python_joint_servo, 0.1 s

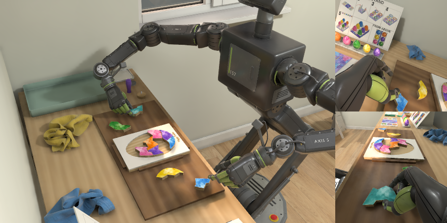R joints 78 58 -98 67 140 -79 -60, 431 -310 27, -50 21 -84, 40 92 -1, 18, tips 15 23 124, 15 69 125, 7 43 68, -10 40 60, -20 39 55. L joints 53 93 -74 132 27 -21 122, 431 262 132, 32 -72 -61, -91 -41 1, 20, tips 15 -22 124, 15 -72 125, 6 -43 74, -10 -40 66, -22 -39 59. Torso joints 348. Base. Camera 1010 867 953, -45 -68 -58, -84 55 0
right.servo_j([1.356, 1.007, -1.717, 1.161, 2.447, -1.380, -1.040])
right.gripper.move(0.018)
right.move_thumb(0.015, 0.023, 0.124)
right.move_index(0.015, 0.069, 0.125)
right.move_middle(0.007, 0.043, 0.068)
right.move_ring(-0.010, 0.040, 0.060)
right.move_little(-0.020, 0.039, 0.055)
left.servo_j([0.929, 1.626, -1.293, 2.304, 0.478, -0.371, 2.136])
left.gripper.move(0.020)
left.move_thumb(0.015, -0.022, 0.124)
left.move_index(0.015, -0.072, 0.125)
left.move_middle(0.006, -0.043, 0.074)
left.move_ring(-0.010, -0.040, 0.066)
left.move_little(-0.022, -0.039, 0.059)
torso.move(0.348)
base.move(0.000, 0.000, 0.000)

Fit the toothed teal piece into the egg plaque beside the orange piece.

right.servo_j([1.368, 1.015, -1.712, 1.175, 2.443, -1.387, -1.025])
right.gripper.move(0.003)
right.move_thumb(0.016, 0.033, 0.121)
right.move_index(0.016, 0.058, 0.123)
right.move_middle(0.007, 0.043, 0.065)
right.move_ring(-0.010, 0.041, 0.057)
right.move_little(-0.020, 0.039, 0.053)
left.move_index(0.015, -0.071, 0.125)
left.move_little(-0.021, -0.039, 0.059)
